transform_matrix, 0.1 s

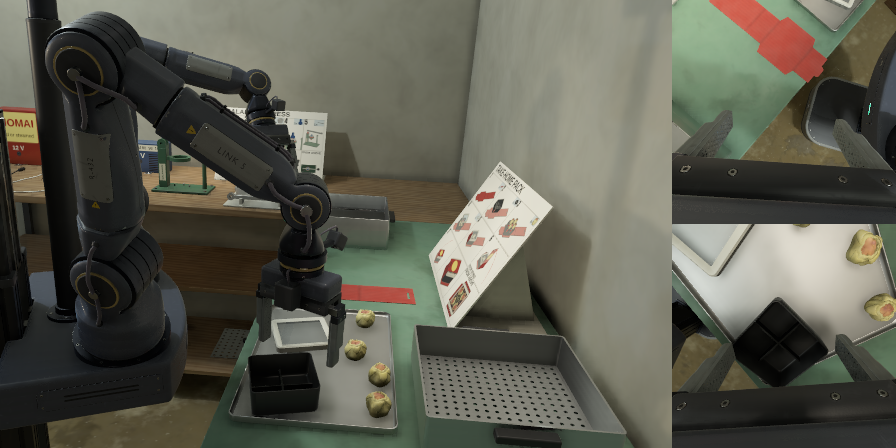R 306 -378 85, -1 3 -100, 64 -77 -3, 110. L 409 174 214, 10 -46 -88, -98 -21 0, 110. Base. Camera 79 -1072 507, 35 89 -30, 93 -36 5
right matrix: 0.767 0.641 -0.009 0.306 0.641 -0.767 0.026 -0.378 0.009 -0.026 -1.000 0.085; gripper: 0.110
left matrix: 0.182 -0.979 0.096 0.409 -0.863 -0.205 -0.461 0.174 0.471 0.001 -0.882 0.214; gripper: 0.110
base: 0.000 0.000 0.000

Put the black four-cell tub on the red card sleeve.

right matrix: 0.546 0.838 -0.008 0.296 0.838 -0.546 0.015 -0.379 0.008 -0.014 -1.000 0.088
left matrix: 0.182 -0.979 0.096 0.409 -0.863 -0.206 -0.461 0.174 0.471 0.001 -0.882 0.214
